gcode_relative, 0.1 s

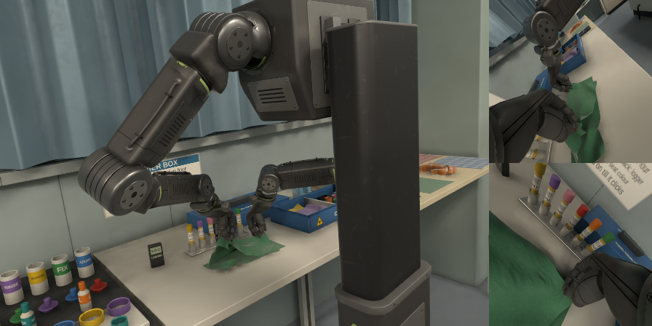R 364 -88 26, -21 0 -98, 98 0 -21, 0, tips 15 37 101, 17 50 105, 3 49 104, -11 46 102, -23 47 92. L 310 77 88, 2 -3 -100, -38 92 -4, 0, tips 12 -37 102, 17 -48 105, 3 -46 104, -11 -43 102, -23 -44 92. Base. Camera -464 632 473, 76 -63 -19, -65 -75 -10

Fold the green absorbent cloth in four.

T1 G91 G1 X0.0 Y0.0 Z0.0 A0.0 B0.0 C0.0 S0.2
T2 G91 G1 X8.1 Y1.0 Z2.4 A0.0 B0.0 C0.0 S0.6
